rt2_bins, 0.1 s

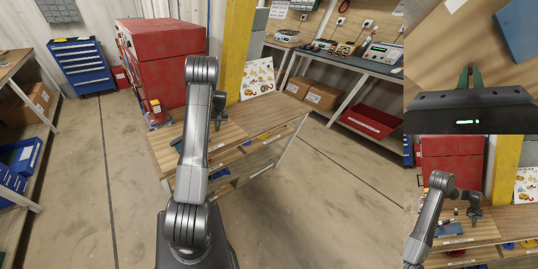R 619 -241 890, 0 0 -100, 17 99 0, 9. Camera -86 -15 1524, 72 -12 -69, -17 -99 0

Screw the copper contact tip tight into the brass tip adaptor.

0 128 129 134 128 128 164 255
